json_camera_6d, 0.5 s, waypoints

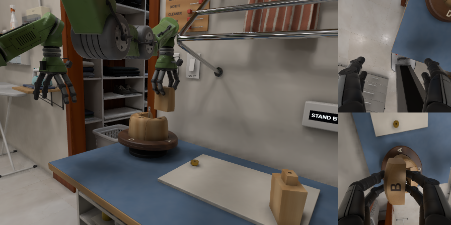R -16 -90 1021, -4 98 19, -72 10 -68, 35, tips 18 -25 146, 18 26 146, -18 26 146, -18 -27 146. L -423 -54 890, -4 98 22, 92 12 -37, 126, tips 18 74 147, 18 -74 147, -18 -74 147, -18 74 147. Base. Camera 403, 4 -98 -21
{"right": {"position": [-0.016, -0.090, 1.021], "rotation": [0.687, 0.169, -0.706, -0.725, 0.103, -0.681], "gripper": 0.035, "thumb": [0.018, -0.025, 0.146], "index": [0.018, 0.026, 0.146], "middle": [-0.018, 0.026, 0.146], "ring": [-0.018, -0.027, 0.146]}, "left": {"position": [-0.423, -0.054, 0.890], "rotation": [0.386, -0.184, 0.904, 0.922, 0.119, -0.369], "gripper": 0.126, "thumb": [0.018, 0.074, 0.147], "index": [0.018, -0.074, 0.147], "middle": [-0.018, -0.074, 0.147], "ring": [-0.018, 0.074, 0.147]}, "base": [0.000, 0.000, 0.000]}

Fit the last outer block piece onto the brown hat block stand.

{"right": {"position": [-0.048, -0.088, 1.068], "rotation": [0.754, 0.169, -0.634, -0.655, 0.136, -0.743], "gripper": 0.020, "thumb": [0.018, 0.004, 0.133], "index": [0.018, -0.015, 0.124], "middle": [-0.018, -0.015, 0.124], "ring": [-0.018, 0.015, 0.125]}, "left": {"position": [-0.424, -0.054, 0.890], "rotation": [0.386, -0.184, 0.904, 0.922, 0.117, -0.369], "gripper": 0.126, "thumb": [0.018, 0.074, 0.147], "index": [0.018, -0.074, 0.147], "middle": [-0.018, -0.074, 0.147], "ring": [-0.018, 0.074, 0.147]}, "base": [0.000, 0.000, 0.000]}
